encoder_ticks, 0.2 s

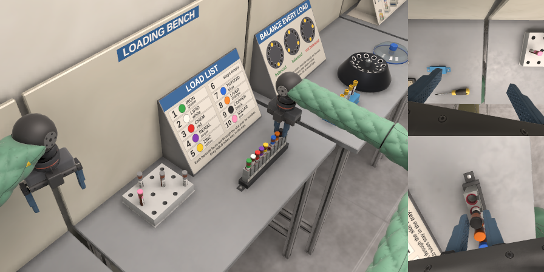R joints 122 76 -116 91 97 -94 94, 716 -681 112, 0 0 -100, -98 -17 0, 24. L joints 122 35 -97 97 -63 98 -118, 733 100 329, 0 0 -100, 0 -100 0, 110. Torso joints 523. Camera 20 192 1142, 57 -43 -70, -60 -80 0
3436,2917,723,3089,3154,976,3114,24,3435,2449,946,3156,1331,3164,711,110,523

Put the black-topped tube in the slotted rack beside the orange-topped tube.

3436,2917,723,3088,3154,976,3113,33,3435,2449,946,3156,1331,3164,711,110,523
